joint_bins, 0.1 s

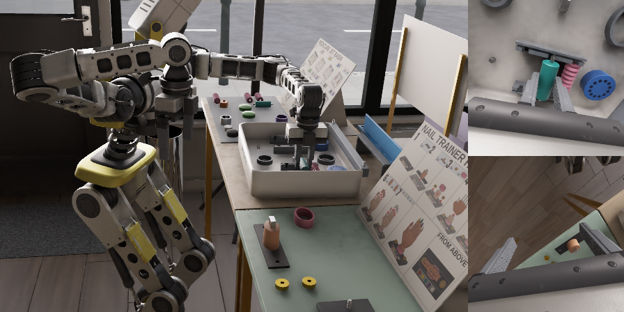R joints 11 116 14 116 -55 99 -150, 295 -360 265, 0 0 -100, 0 100 0, 110. L joints 88 21 -87 81 87 -92 -4, 497 70 68, 0 0 -100, 90 44 0, 25. Torso joints 344. Base. Camera 765 -1352 740, -29 86 -42, 94 34 4

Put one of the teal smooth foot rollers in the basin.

128 128 128 128 128 128 128 255 127 129 128 129 127 129 128 38 128 128 128 128
